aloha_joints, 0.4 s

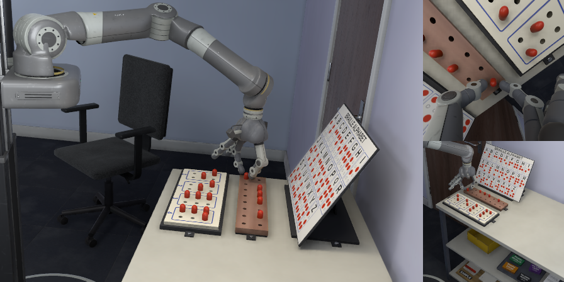R joints -26 81 -66 83 54 80 169, 673 -131 871, 0 0 -100, -44 90 0, 24, tips 0 -25 176, 30 125 157, 0 23 178, -30 124 157. Torso joints 858. Camera 199 -1419 1426, 25 91 -32, 97 -24 7
[-0.456, 1.409, -1.148, 1.457, 0.947, 1.395, 2.942, 0.16, 0.000, -0.025, 0.176, 0.030, 0.125, 0.157, 0.000, 0.023, 0.178, -0.030, 0.124, 0.157, 0.858]

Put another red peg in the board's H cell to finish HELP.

[-0.456, 1.413, -1.146, 1.458, 0.956, 1.387, 2.942, 0.15, 0.000, -0.023, 0.176, 0.030, 0.124, 0.156, 0.000, 0.021, 0.178, -0.030, 0.124, 0.158, 0.858]
